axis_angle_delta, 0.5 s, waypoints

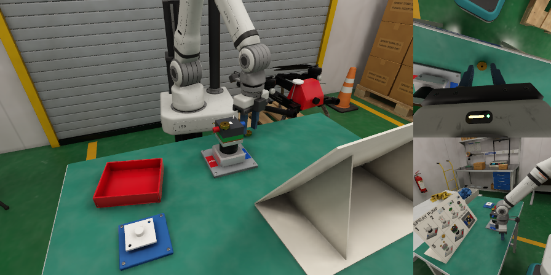R 421 165 31, 0 0 -100, -48 88 0, 38. Camera 1066 -76 445, -82 13 -55, 17 99 -3

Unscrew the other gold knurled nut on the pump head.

position: 1.8 -1.6 13.4; rotation: 0.00 -0.01 -1.00 26.3
